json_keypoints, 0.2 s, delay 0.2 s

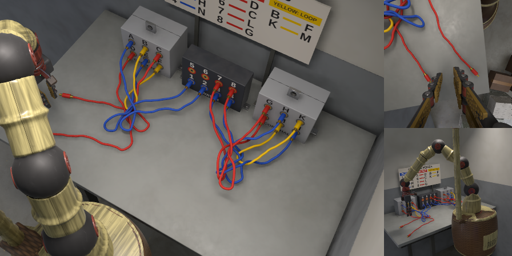R 394 425 165, 0 -1 -100, -99 16 0, 26. Base. Camera -112 -385 1450, 44 23 -87, 50 -86 2
{"arm": {"points": [393.9, 426.3, 284.8, 416.9, 421.6, 164.9, 371.5, 428.9, 164.7]}, "base": [0.0, 0.0, 0.000]}

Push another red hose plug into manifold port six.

{"arm": {"points": [307.5, 461.6, 242.3, 327.7, 471.2, 122.1, 286.5, 450.7, 122.4]}, "base": [0.2, 0.0, 0.000]}
